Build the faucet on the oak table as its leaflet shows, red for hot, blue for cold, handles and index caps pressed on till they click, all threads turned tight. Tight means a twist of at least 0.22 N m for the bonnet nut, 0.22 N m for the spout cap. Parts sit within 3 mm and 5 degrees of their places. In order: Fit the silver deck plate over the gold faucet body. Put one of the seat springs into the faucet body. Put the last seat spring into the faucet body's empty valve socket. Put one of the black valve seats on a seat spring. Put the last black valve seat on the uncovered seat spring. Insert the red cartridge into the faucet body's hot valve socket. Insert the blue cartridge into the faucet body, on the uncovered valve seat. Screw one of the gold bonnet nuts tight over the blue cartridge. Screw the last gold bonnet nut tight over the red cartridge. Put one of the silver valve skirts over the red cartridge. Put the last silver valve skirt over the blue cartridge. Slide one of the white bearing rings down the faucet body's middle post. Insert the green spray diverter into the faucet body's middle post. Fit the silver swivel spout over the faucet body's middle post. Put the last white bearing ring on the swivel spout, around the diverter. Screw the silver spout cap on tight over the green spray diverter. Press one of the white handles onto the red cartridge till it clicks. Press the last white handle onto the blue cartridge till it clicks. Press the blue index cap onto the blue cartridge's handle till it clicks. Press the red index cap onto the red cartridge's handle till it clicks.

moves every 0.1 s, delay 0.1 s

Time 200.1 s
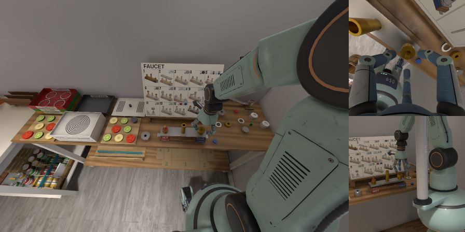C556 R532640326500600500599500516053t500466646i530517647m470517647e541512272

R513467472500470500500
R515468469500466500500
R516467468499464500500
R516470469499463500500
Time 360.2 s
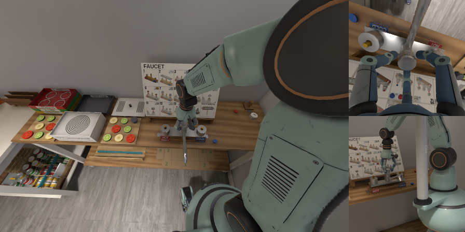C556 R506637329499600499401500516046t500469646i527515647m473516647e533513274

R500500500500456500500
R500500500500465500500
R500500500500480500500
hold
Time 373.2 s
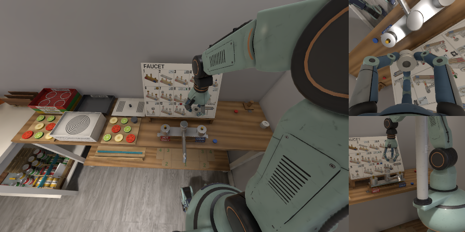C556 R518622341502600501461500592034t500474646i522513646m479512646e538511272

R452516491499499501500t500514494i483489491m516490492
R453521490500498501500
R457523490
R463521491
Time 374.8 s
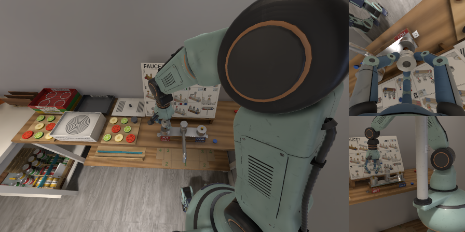C556 R481636331499600501458499591034t500474646i522512646m479512646e523517279

R499507499500500501500
R500508500
R500507499
R500505500
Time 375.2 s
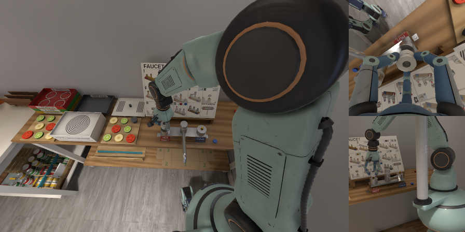C556 R480639330497600500458499591034t500474646i522512646m479512646e522518279

R500502500
hold
hold
R500506500
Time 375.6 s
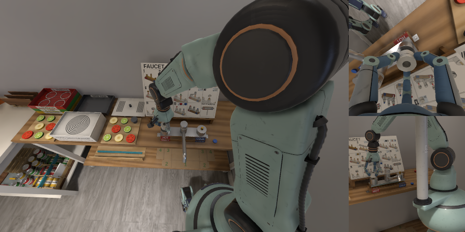C556 R480640329497600500458499591034t500474646i522512646m479512646e522518280

R500511500
R500508500
hold
R500502500
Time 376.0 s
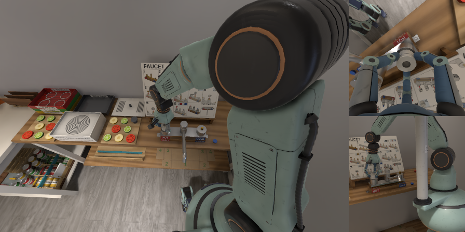C556 R480643329497600500458499591034t500474646i522512645m479512645e521519281

hold
Rt500518492i479486488m520487489
Rt500530483i466479475m534480476
Rt500537476i458475463m541475464
R500504500i458475463m541475464
R500507500i458475463
R500510500
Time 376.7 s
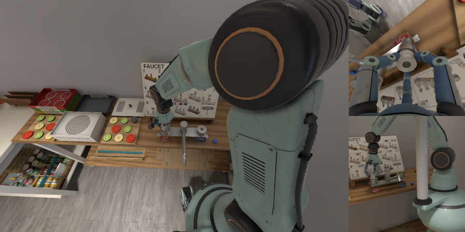C556 R480643330497600500458498591032t500475645i521512645m480512645e521520281

R500514500
R500516500i458476464m541475463
R500517500
R500517500
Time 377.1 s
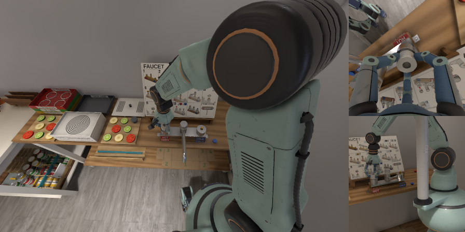C556 R480644330496600501458498591032t500476644i521512644m481512644e520520282

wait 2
R499513500
R499509500
R500506500
R500503500
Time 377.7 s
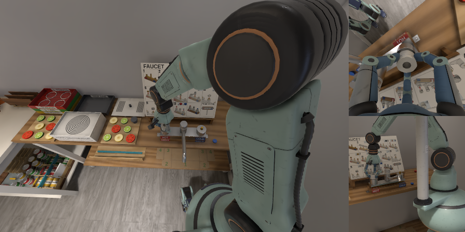C556 R480643330497600500459498591032t500476644i521513644m481513644e520520282

R500502500
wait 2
Rt500519491i475485486m524485486
Rt500499500i499500500m501500500
Rt500498500i501501500m499501500
Rt500497500i503502500m497502500
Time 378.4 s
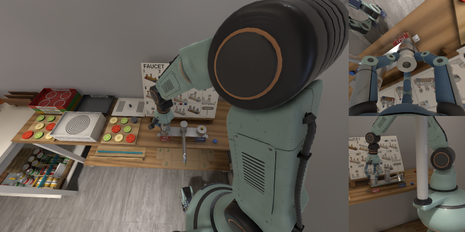C556 R480643330497600500458498591035t500473644i522513645m479513645e521520282

Rt500493501i506503501m493504501
Rt500491502i508504501m490504501
Rt500494501m492503501
Rt500497501
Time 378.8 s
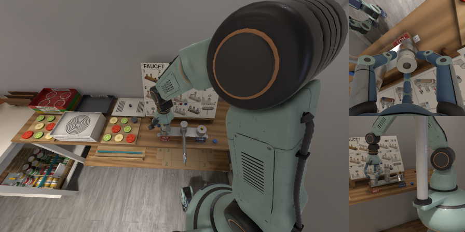C556 R480644329497600500458499591051t500466646i528517646m472517646e521520282

Rm498501501
R500498500
R500493500
R500487500
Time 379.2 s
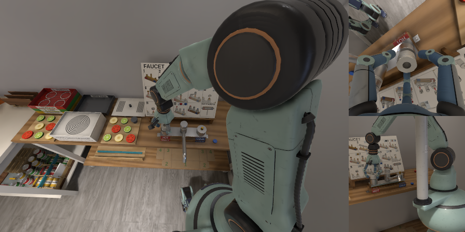C556 R480643329497600500458499591056t500464646i531518646m469518647e521520282

R505482500
R513478500500499499500
R524478500
R535480501500498499500
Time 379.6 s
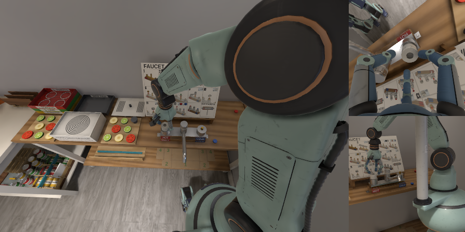C556 R484635329498600500458499591056t500464646i531518646m469518647e524516277

R543483501500497499500
R547484500500497498500
R549485500499498498500
R550487501499498498500
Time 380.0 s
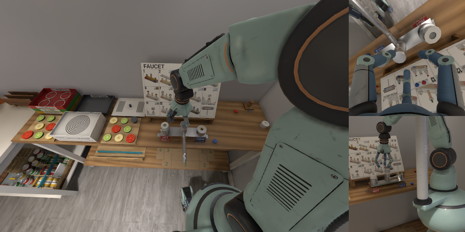C556 R503627330499600500454499589056t500464646i531518646m469518647e534511270

R549493502500497498500
R549499503500497498500
R549506505500498498500
R549512506500498498500
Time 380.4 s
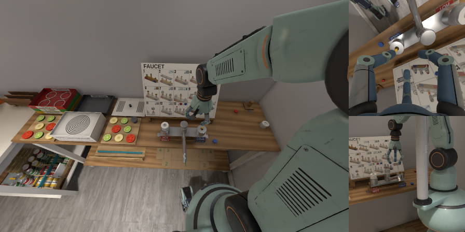C556 R525625331500600500451500587056t500464646i531518646m469518647e541509265

R549515506500498498500
R550516506500498498500
R549517506500498498500
R549517506500498498500
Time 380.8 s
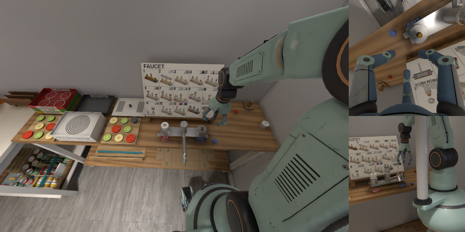C556 R547631334502600500448501585056t500464646i531518646m469518647e544510269

R550516507500497498500
R549516507500497498500
R549517507500498498500
R549517507500498498500
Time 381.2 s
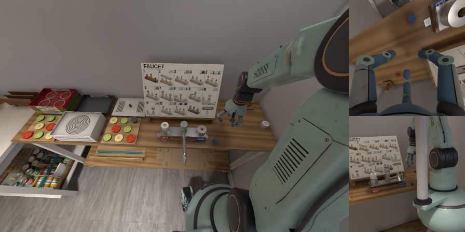C556 R569638337504600499445502583056t500464646i531518646m469518647e550513277

R549516507500498498500
R549516506500498498500
R550517507500498498500
R550516507500498498500
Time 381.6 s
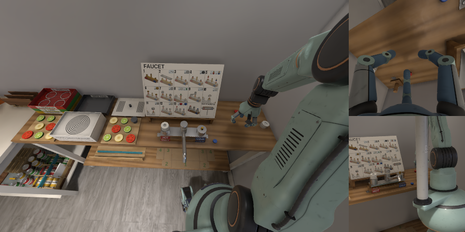C556 R590645340505600499442504581056t500464646i531518646m469518647e560519285

R550515507500497498500
R549514508500497497500
R549514508500497497500
R549514508500497498500
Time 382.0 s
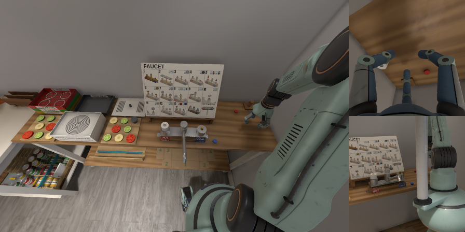C556 R612651343508600499439506579056t500464646i531518646m469518647e571526292

R548513508500497498500
R544512507500497498500
R536510506
R524507504500499499500
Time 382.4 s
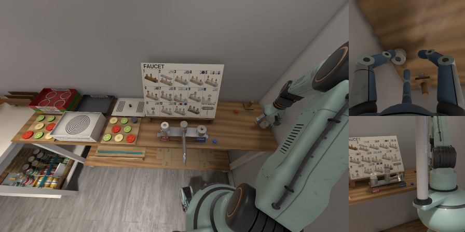C556 R632656346510600499435507576056t500464646i531518646m469518647e583536297

R513504502
R505501501501499499500
hold
hold
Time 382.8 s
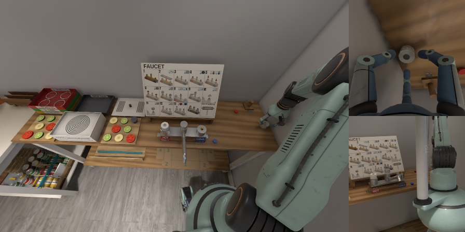C556 R637658347510599500435507575056t500464646i531518646m469518647e587539298

hold
R500505500t500502500i497498500m504498499
R501510500t500510498i489493497m513493496
R502515501t500505499i495496499m506496498
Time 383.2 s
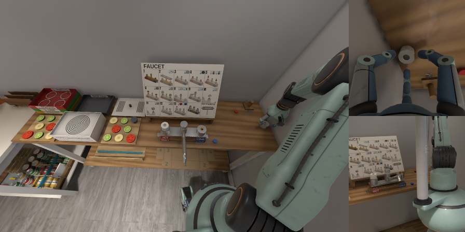C556 R637659347511599500434507575053t500465646i529518646m470517646e587540298

R502517501t500498501i503501501m497501501
R501513500
R501508499
R501503500
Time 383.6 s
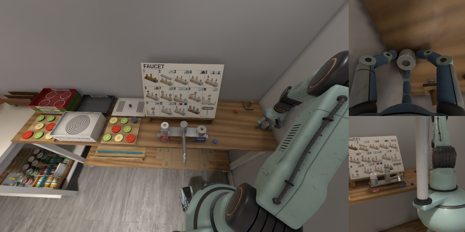C556 R638665347510599500434507575051t500466647i529517646m471516646e589543300

hold
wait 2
Rt500506500i496498500m504498500
hold
Rt500506500i496498500m504498500
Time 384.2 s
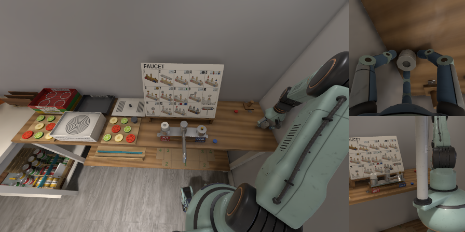C556 R638666347511599500434507575052t500467647i530517646m471517646e589544300

Rt500506500i496498500m504498500
Rt500506500i496498500m504498500
Rt500506500i496498500m504498500
Rt500501499i499500500m501500500
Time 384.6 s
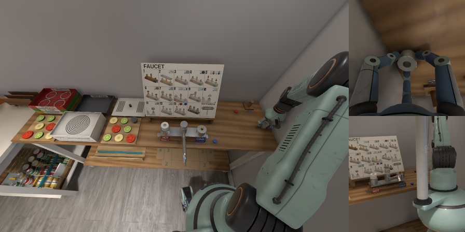C556 R638666347511599500434507575039t500475647i525514647m475514647e589544300

Rt500506497i493495497m507495497
Rt500512494i485491493m515491493
Rt500516493i481488490m520488490
R500499500m519489491
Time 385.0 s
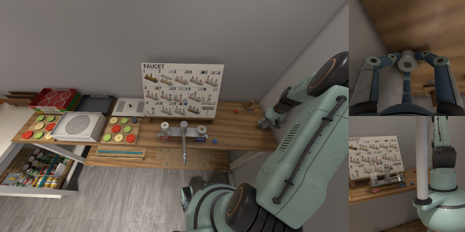C556 R638666347511599500434507575035t500477646i523514646m477513646e589544300

R499497500
R496492499i482490492
R490487499
R479484497
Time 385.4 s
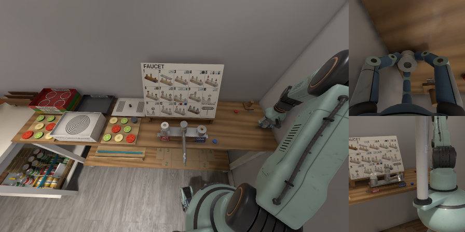C556 R637663347511599500434507575034t500477646i523513646m477513646e588543300

R466483495
R457483494499499500500
R452483493
R450484493500499501500
